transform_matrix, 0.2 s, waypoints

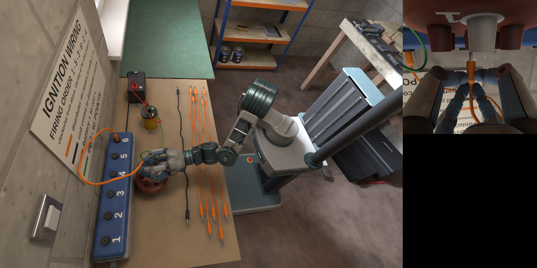R 712 151 988, 99 7 -16, 7 70 72, 11, tips 0 -16 156, 22 0 156, 0 14 158, -11 0 158. Base. Camera 638 479 1715, -20 -53 -83, -98 15 14
matrix: -0.158 0.068 0.985 0.712 0.715 0.696 0.067 0.151 -0.681 0.715 -0.159 0.988; gripper: 0.011; thumb: 0.000 -0.016 0.156; index: 0.022 0.000 0.156; middle: 0.000 0.014 0.158; ring: -0.011 0.000 0.158
base: 0.000 0.000 0.000

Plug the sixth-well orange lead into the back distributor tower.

matrix: -0.167 0.078 0.983 0.713 0.713 0.698 0.066 0.151 -0.681 0.712 -0.172 0.988; gripper: 0.000; thumb: 0.000 0.008 0.140; index: -0.015 0.000 0.131; middle: 0.000 -0.028 0.125; ring: 0.029 0.000 0.124
